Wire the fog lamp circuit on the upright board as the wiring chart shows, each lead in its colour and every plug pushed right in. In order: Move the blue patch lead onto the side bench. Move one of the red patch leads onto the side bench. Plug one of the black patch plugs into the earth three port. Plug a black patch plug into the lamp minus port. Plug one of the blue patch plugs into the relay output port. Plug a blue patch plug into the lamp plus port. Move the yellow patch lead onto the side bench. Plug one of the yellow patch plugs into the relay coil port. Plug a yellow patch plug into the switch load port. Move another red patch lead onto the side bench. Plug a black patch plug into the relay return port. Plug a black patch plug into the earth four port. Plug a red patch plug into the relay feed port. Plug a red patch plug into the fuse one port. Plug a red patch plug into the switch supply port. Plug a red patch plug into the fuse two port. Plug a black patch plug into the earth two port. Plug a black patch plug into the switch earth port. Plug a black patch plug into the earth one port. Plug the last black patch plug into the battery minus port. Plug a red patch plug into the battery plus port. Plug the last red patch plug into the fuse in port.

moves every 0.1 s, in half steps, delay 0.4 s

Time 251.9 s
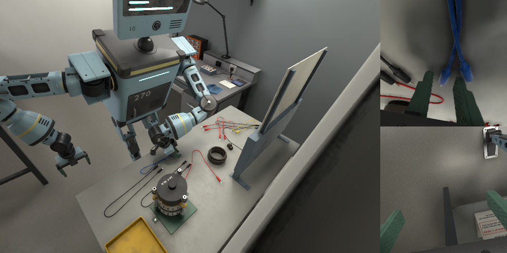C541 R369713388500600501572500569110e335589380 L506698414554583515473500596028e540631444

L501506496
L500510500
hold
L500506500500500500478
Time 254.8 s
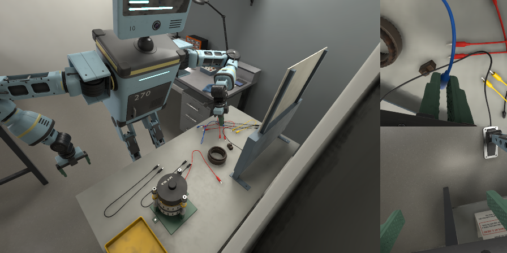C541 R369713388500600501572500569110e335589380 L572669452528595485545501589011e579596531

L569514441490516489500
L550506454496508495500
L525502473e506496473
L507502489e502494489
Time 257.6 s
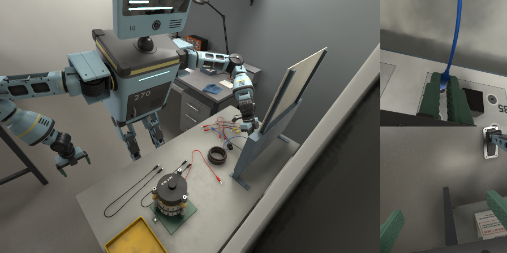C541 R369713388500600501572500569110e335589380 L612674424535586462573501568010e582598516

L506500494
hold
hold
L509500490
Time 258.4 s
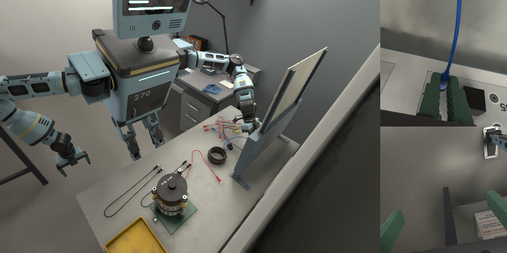C541 R369713388500600501572500569110e335589380 L612674423535586462573500568010e582598515

hold
L513498487
L508498493e501494502
L506498494e501494502
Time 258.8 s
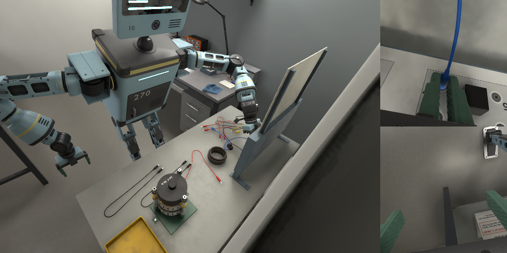C541 R369713388500600500572500569110e335589380 L614674422534587464573500569011e583598513

hold
hold
hold
L502502499500500500500
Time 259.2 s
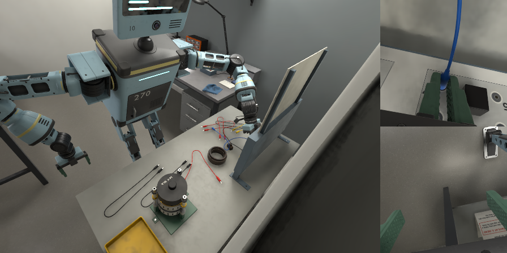C541 R369713388500600501572500569110e335589380 L614674422534587463573500569010e583597513

hold
hold
hold
L500500500
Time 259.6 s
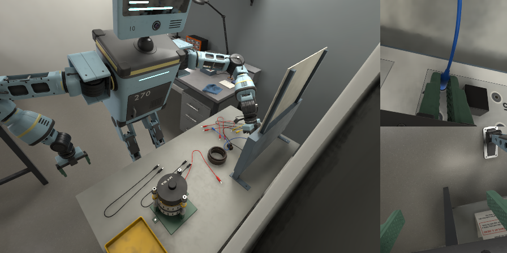C541 R369712388500600501572500569110e335589380 L614674422534586463573500569010e583597513

hold
hold
hold
L500500500500500500510
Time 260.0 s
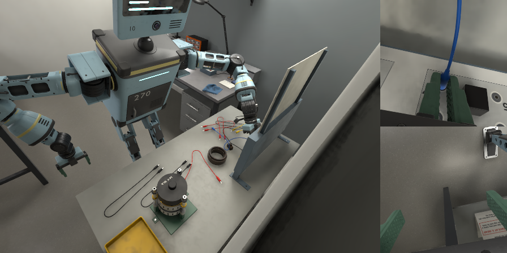C541 R369713388500600501572500569110e335589380 L614674422534586463573500569010e583597513

L500500500500500500507
hold
hold
hold
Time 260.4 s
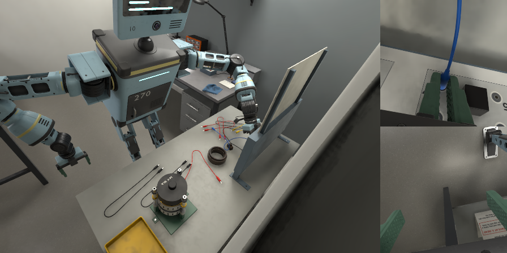C541 R369713388500600501572500569110e335589380 L614674422534586463573500569010e583597513

L487484513497506499500
L467460534497516497505
L452462550497530497500
L445486557499546498500
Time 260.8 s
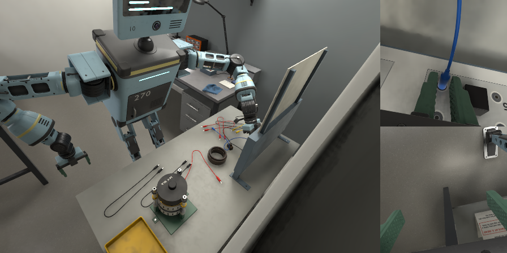C541 R369713388500600501572500569110e335589380 L614674422534586463573500569017e583597513

L452506550500554500500
L465512535499556498500
L475512525499556498500
L479512524499556498500e491494524
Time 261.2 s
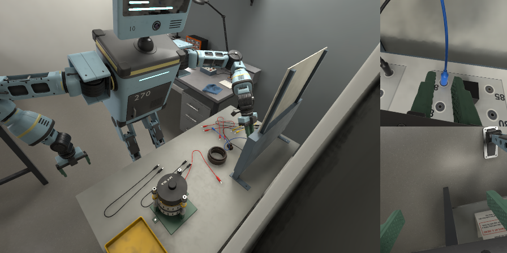C541 R369713388500600501572500569110e335589380 L606668430529585456583500556022e581595524

L479512524497556499500
L481510523499556498500
L479512524500556500500
L476512523500556500500
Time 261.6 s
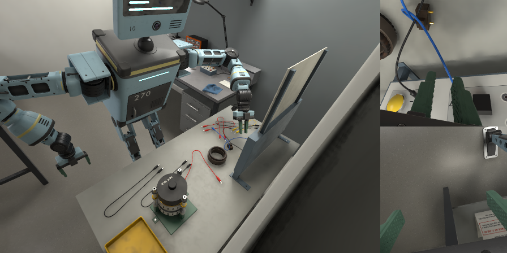C541 R369713388500600501572500569110e335589380 L598670438509585448599500517022e578596536

L476514523499556498500
L478512522499556498500
L479512524500556500500
L478512522500556500500
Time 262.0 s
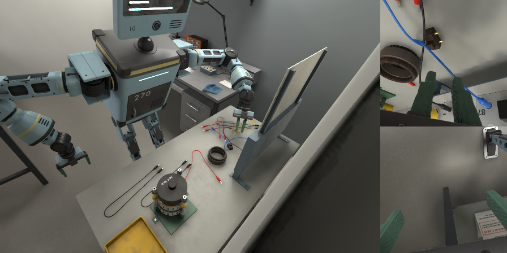C541 R369713388500600501572500569110e335589380 L593673443486585448597501475022e577596539

L476514523500556500500e509502476
L476512523499556498500
L476512523500556500500
L476512523500556500500
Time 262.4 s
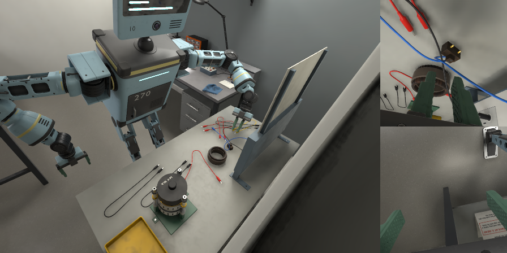C541 R369713388500600501572500569110e335589380 L588675448466584458578501438022e577599537

L476512523500556500500
L477512525500556500500e508502468
L478512522500556500500
L478512522502556499500
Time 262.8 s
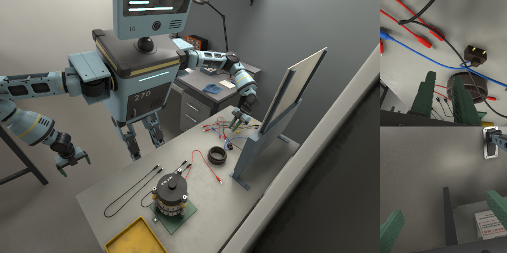C541 R369713388500600501572500569110e335589380 L583678453451584475546500411022e579600532

L477514525502556499500
L476512523500556500500
L474512524500556500500e506500473
L476512523502554499500e506498473
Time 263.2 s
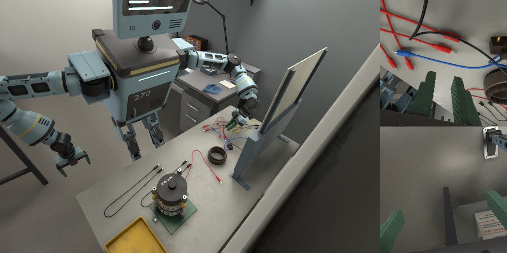C541 R369713388500600501572500569110e335589380 L578680459445583497505500400022e581601525

L476512523502554499500e504500475
L476512523501556502500e502502476
L477512525501556502500e501502478
L477512525502554499500e502500480
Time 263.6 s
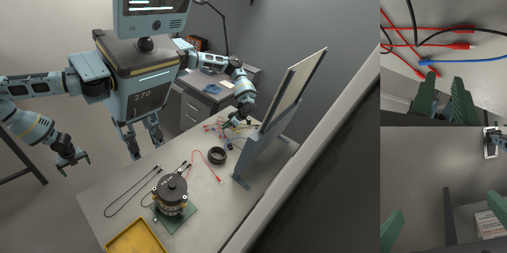C541 R369713388500600501572500569110e335589380 L573683464448583520463500407022e582602519

L476512523502554499500
L478512522502552499500
L483522518500542500500
L487540513500528500500
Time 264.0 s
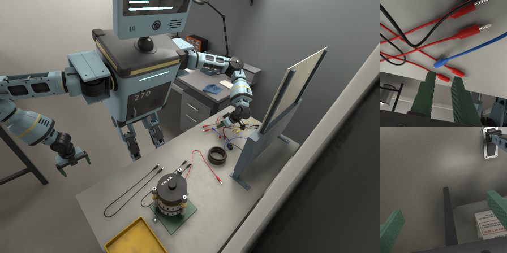C541 R369713388500600501572500569110e335589380 L568685469460582540429500430022e582602515

L492536507500516500500
hold
L500502500
hold
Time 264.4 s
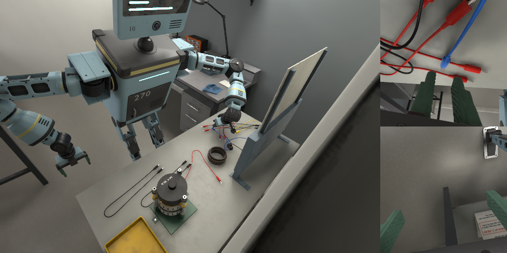C541 R369713388500600501572500569110e335589380 L564690473476582552409500459022e582603511

hold
hold
L499502504495498497500
L500502506488496496500
L499502509484496495500
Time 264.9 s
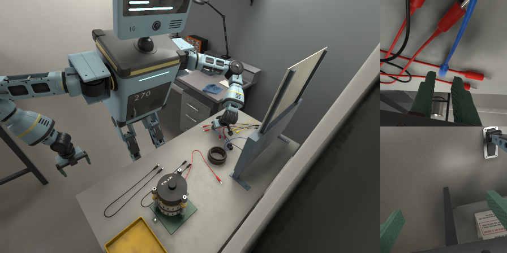C541 R369713388500600501572500569110e335589380 L564693474479582553407500463022e582606509

L499504509485496494500
L499514504490498495500
L500524500
L500522500
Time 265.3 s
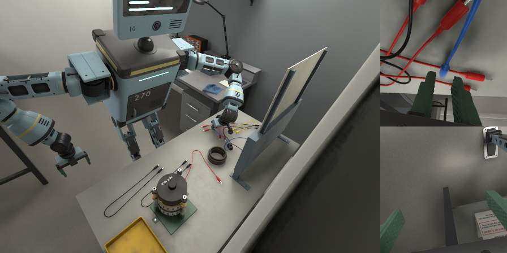C541 R369713388500600501572500569110e335589380 L564693475480586548408500461022e582605513

L500514500
hold
hold
L500500500500500500478
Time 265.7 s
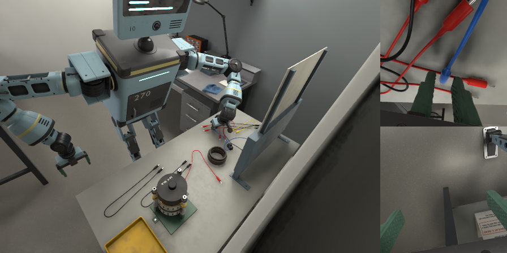C541 R369713388500600501572500569110e335589380 L563697476482589542408500460022e582606517

hold
hold
hold
hold
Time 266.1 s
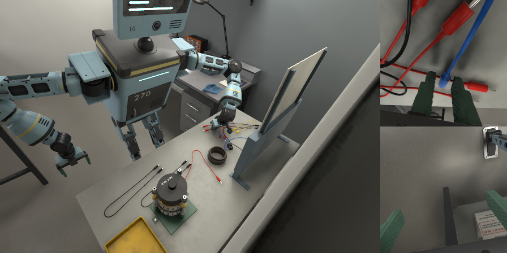C541 R369713388500600501572500569110e335589380 L563698476482589542408500460022e582606517

hold
hold
L501454497500494500500e501474510
L502408493501486502500e502454525
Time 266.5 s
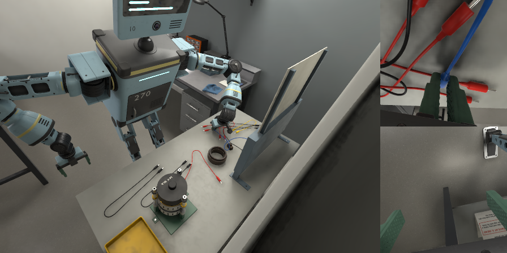C541 R369713388500600501572500569110e335589380 L563698476482589542408500460011e582606517

L504392482501470502500
L507404477503456503500
L513436468503448503500
L514472466503444503500
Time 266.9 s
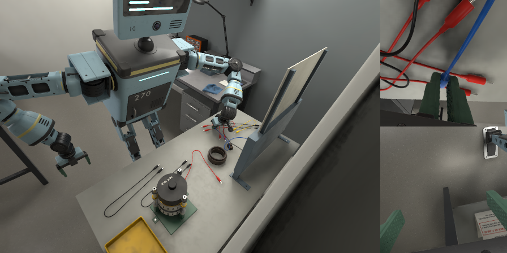C541 R369712388500600501572500569110e335589380 L564691475480589541410500457011e582604518

L512490466503442503500
L512494466501442504500e498498507
L512494466501442504500e498496507
L514492468501442502500e498498511
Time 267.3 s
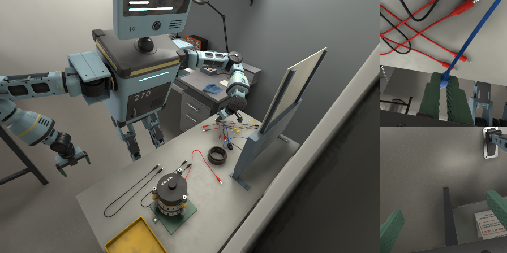C541 R369713388500600501572500569110e335589380 L566675470467588534428500430011e581597523

L514494468501444502500e497500516
L512492466499444503500e497500516
L512492466499444504500e496500518
L513494468499442504500e494500521
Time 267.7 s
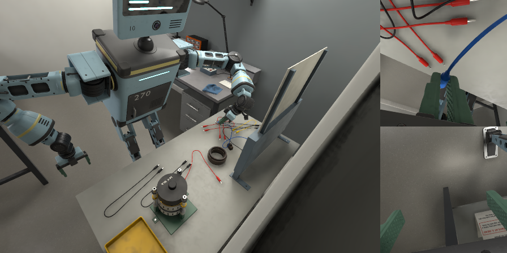C541 R369713388500600501572500569110e335589380 L568673463453587518465500406011e581597523

L513494468499442503500
L513494468499444503500
L512492466497444503500
L512492466497444503500
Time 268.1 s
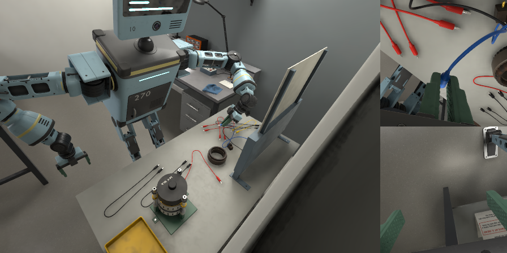C541 R369713388500600501572500569110e335589380 L571672455448586497507500400010e581597527

L513494468497444503500
L513494468497442503500e494492519
L511492469499442503500
L510492467499444503500
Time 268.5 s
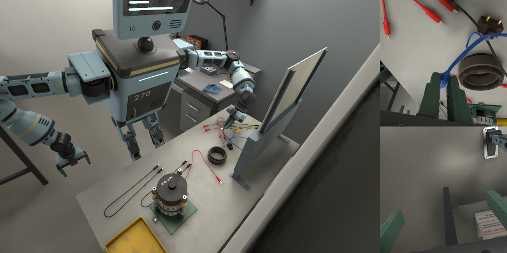C541 R369713388500600501572500569110e335589380 L573670448454585474548500412010e579598532

L512494466497444503500
L513492468497444503500
L511492469497446503500
L509494470496448501500
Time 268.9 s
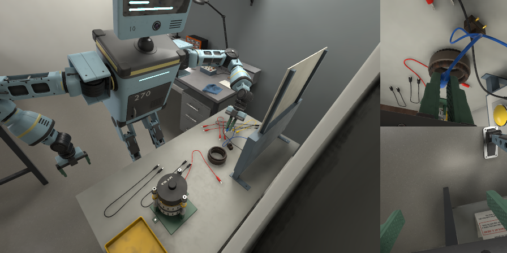C541 R369713388500600501572500569110e335589380 L576669441468584456580500441011e578596536

L507494470496448501500
L507494470499448503500e504518488
L509496471499446503500
L511498471498446501500
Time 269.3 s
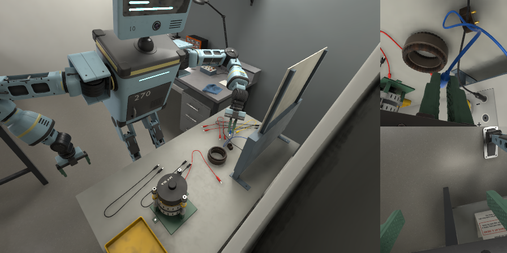C541 R369713388500600501572500569110e335589380 L578668434488583445598500478011e577596537

L513494468498444501500
L512494466498444501500
L511494465497444499500
L515494463497444499500
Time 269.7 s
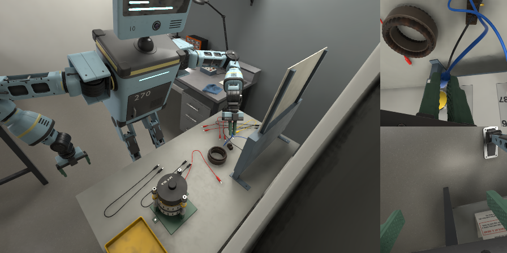C541 R369713388500600501572500569110e335589380 L580667427510582443598500518011e579598533

L523496461497456499500
L534498457498474501500e505502441
L532498464500488500500
hold
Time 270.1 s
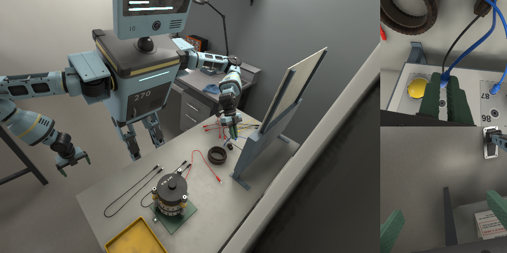C541 R369713388500600501572500569110e335589380 L583665420533580451583500556011e581602522

L503500497
hold
hold
L514498485500498500500
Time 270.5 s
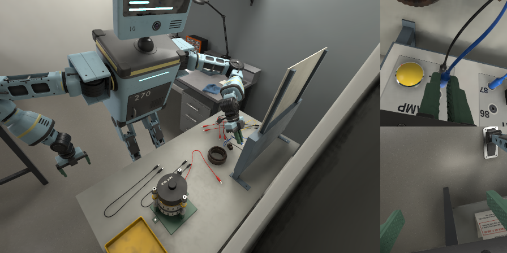C541 R369713388500600501572500569110e335589380 L589665412542580457572500570011e583604510

L526496472
L523496475500498500500
L514498487
L509498490
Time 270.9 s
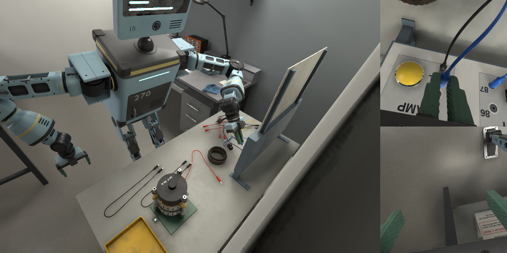C541 R369713388500600501572500569110e335589380 L589665412542580457571500570011e583604509

L508500493
L507500496
hold
hold
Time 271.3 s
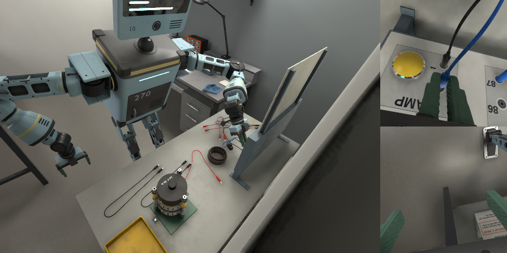C541 R369713388500600501572500569110e335589380 L594664407543580458571500571011e583604505

L510500492
L516500486
L519500481
L521500480
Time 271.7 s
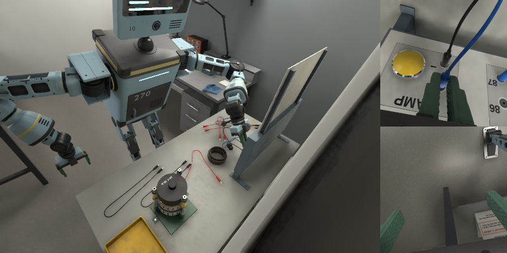C541 R369713388500600501572500569110e335589380 L594665406542580458571500571011e582604504

L520500483
hold
L509498495
L504498499
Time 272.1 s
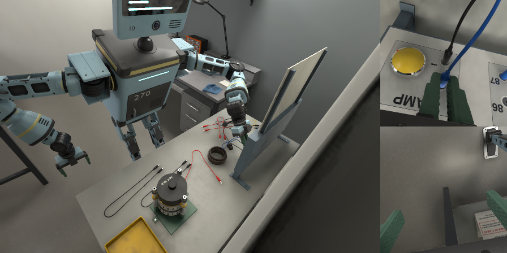C541 R369713388500600500572500569110e335589380 L596665405542581458571500571011e582604503

L503498501
Le501494502
L502498499
hold
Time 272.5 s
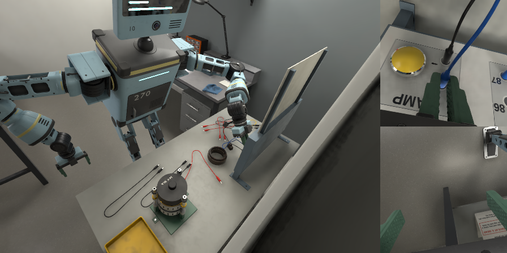C541 R369713388500600501572500569110e335589380 L596665405542581458571500571010e582604502

hold
L502498499497500499510
L502498499497500499507
hold
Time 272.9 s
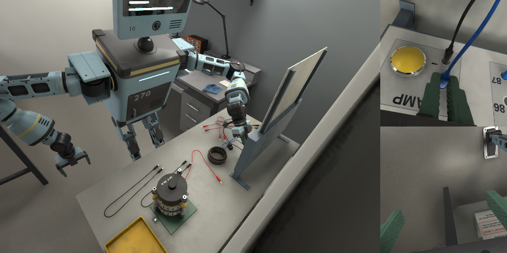C541 R369713388500600501572500569110e335589380 L596665405542580458571500571010e583603503

hold
L497498505
L491480529503498501500
L485464556503496503508
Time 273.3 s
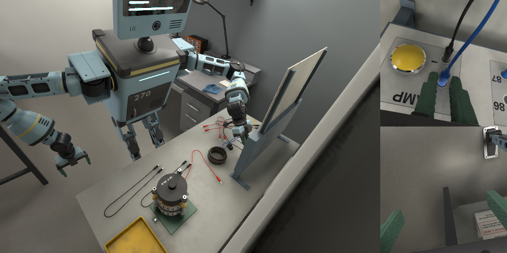C541 R369713388500600501572500569110e335589380 L596664404543580457571500571018e583603503

L497476584506490506500
L513500601510486511500
L529516604511486513500e491488579
L539520603511486513500e486488578
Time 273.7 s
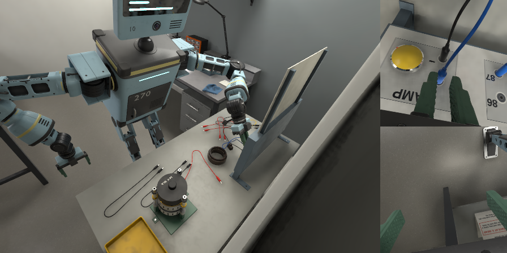C541 R369713387500600501572500569110e335589380 L595661408543580458570500571017e583603505

L547520600511484513500e483492569
L554522596511482513500e483494561
L555526593510482516500e484496552
L555526593510484516500
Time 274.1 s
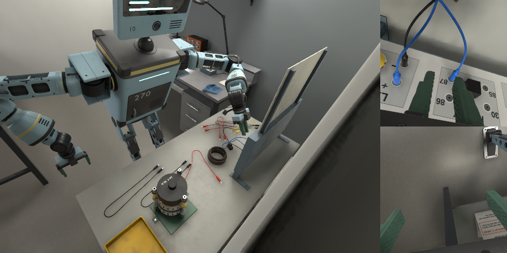C541 R369713388500600501572500569110e335589380 L599662430540586468563500578025e582600521

L555522595509484514500
L555520593509484514500
L555524593509484514500
L555524593507484515500
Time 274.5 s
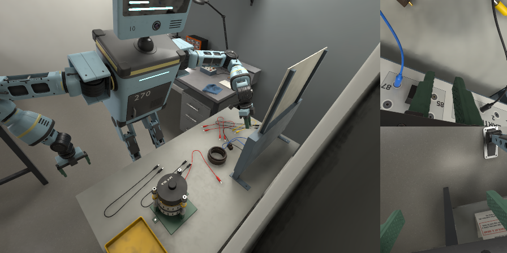C541 R369713388500600501572500569110e335589380 L610667451533592479552500585025e578598535

L555522593508482516500
L555522593508482516500
L554522591505484515500
L552524592505484515500e503498495
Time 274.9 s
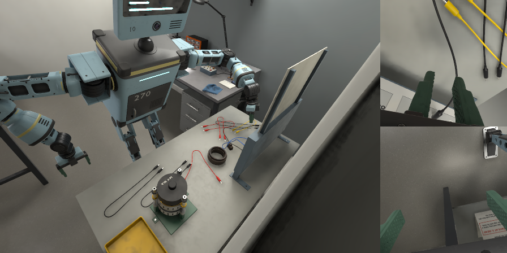C541 R369713388500600501572500569110e335589380 L622672471525596489542500591025e574598543

L552526592505484515500
L553530588504486513500
L545552576504488513500
L535564560503488509500
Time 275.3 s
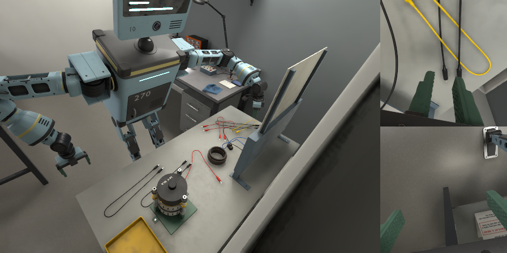C541 R369713388500600501572500569110e335589380 L633677492513599495530501595025e573599546

L522564539504492505500
L511552520
L506530506
L503510501
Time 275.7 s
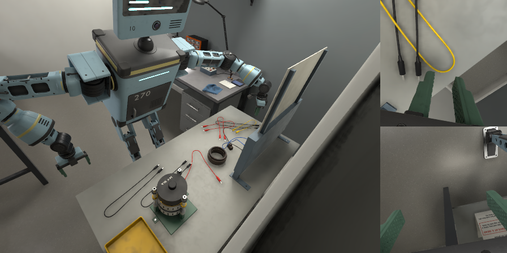C541 R369713388500600501572500569110e335589380 L643685509502600499520501598025e575602540

hold
hold
L500500500
L497504499
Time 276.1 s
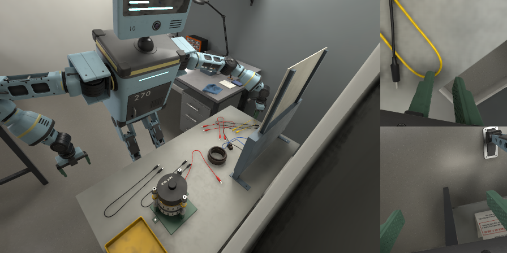C541 R369713388500600501572500569110e335589380 L645695513501600500518500598025e577608533

L495508497
L495510497
L495510497501500502500
L494510496
L494508496
